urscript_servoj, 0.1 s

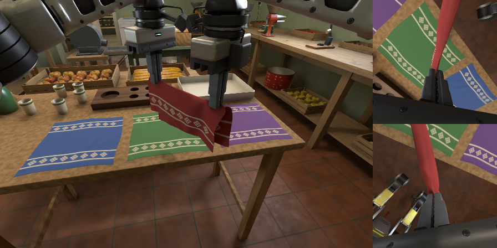R joints 110 4 -84 68 106 -104 8, 457 27 993, 0 0 -100, 86 -51 0, 2. L joints 108 24 -87 56 98 -107 -87, 555 191 992, 0 0 -100, -86 51 0, 2. Torso joints 273. Base. Head 12 35. Camera 126 18 1163, 80 17 -57, 21 -98 0
servoj([1.9140, 0.0654, -1.4714, 1.1825, 1.8525, -1.8080, 0.1359]) # right
rq_move(250) # right
servoj([1.8776, 0.4250, -1.5172, 0.9857, 1.7096, -1.8756, -1.5170]) # left
rq_move(251) # left
set_torso([0.273])
set_base([0.000, 0.000, 0.0000])
set_head([0.2097, 0.6103])

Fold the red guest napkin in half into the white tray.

servoj([1.9146, 0.0630, -1.4720, 1.1805, 1.8522, -1.8090, 0.1366]) # right
rq_move(248) # right
servoj([1.8772, 0.4284, -1.5163, 0.9886, 1.7098, -1.8749, -1.5173]) # left
rq_move(248) # left
set_base([0.000, 0.000, -0.0258])
